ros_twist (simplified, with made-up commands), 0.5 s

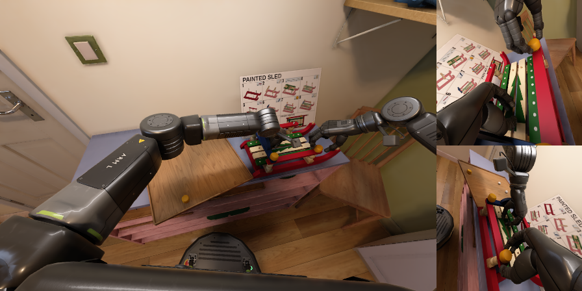R 459 -375 136, 0 0 -100, 44 90 0, 32, tips 15 23 125, 24 71 126, 6 70 125, -10 40 66, -22 40 59. L 499 -214 79, 0 0 -100, -71 70 0, 16, tips 14 -31 124, 24 -62 125, 6 -63 125, -10 -40 66, -21 -39 60. Base. Head 3 49. Camera 86 1 580, 63 4 -78, 5 -100 0

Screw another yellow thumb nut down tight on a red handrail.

right_twist: {linear: {x: 0.002, y: 0.001, z: -0.001}, angular: {x: 0.01, y: 0.00, z: 1.40}}
right_gripper: {position: 0.033}
right_thumb: {thumb_x: 0.000, thumb_y: 0.000, thumb_z: 0.000}
right_index: {index_x: 0.000, index_y: 0.000, index_z: 0.000}
right_middle: {middle_x: 0.000, middle_y: 0.000, middle_z: 0.000}
right_ring: {ring_x: 0.000, ring_y: 0.000, ring_z: 0.000}
right_little: {little_x: 0.000, little_y: 0.000, little_z: 0.000}
left_twist: {linear: {x: 0.002, y: 0.001, z: -0.001}, angular: {x: 0.00, y: 0.00, z: 0.00}}
left_gripper: {position: 0.026}
left_thumb: {thumb_x: 0.000, thumb_y: -0.003, thumb_z: 0.000}
left_index: {index_x: 0.000, index_y: 0.000, index_z: 0.000}
left_middle: {middle_x: 0.000, middle_y: 0.000, middle_z: 0.000}
left_ring: {ring_x: 0.000, ring_y: 0.000, ring_z: 0.000}
left_little: {little_x: 0.000, little_y: 0.000, little_z: 0.000}
cmd_vel: {linear: {x: 0.000, y: 0.000}, angular: {z: 0.000}}
head: {pan: 0.00, tilt: 0.00}
